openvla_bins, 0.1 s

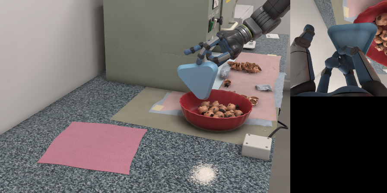R 176 -106 1121, -83 56 -2, 37 52 -77, 50, tips 0 -86 147, 7 1 143, 0 -21 94, -5 0 143. Camera 1256, 1 -92 -39

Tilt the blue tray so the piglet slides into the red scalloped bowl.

128 128 129 128 128 128 83 128 128 128 128 128 128 128 128 128 128 128 128
